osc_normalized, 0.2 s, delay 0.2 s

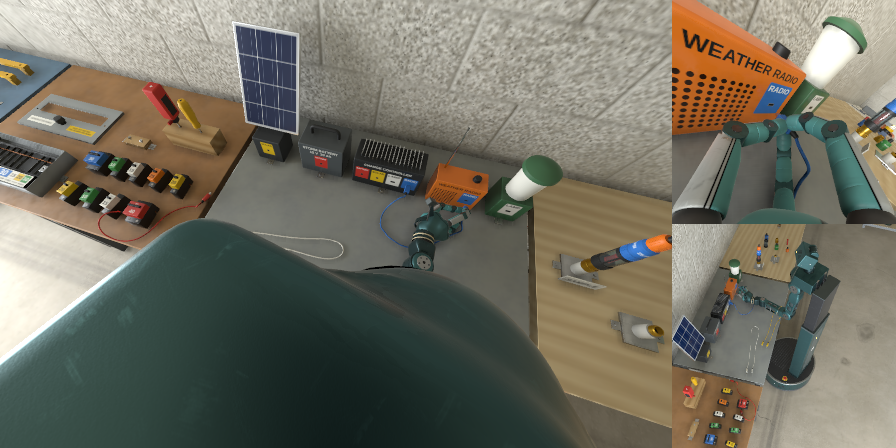R 603 -5 52, 95 -32 -6, -31 -95 5, 2, tips 0 -4 147, 10 6 150, -10 6 150. Base. Head 41 64. Camera 76 41 720, 33 29 -90, 66 -75 0

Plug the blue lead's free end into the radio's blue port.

[0.032, 0.014, -0.002, 0.000, 0.000, 0.000, 0.85, 0.000, 0.000, 0.000, 0.000, 0.000, 0.000, 0.000, 0.000, -0.006, 0.000, 0.000, 0.000, 0.000, 0.000]
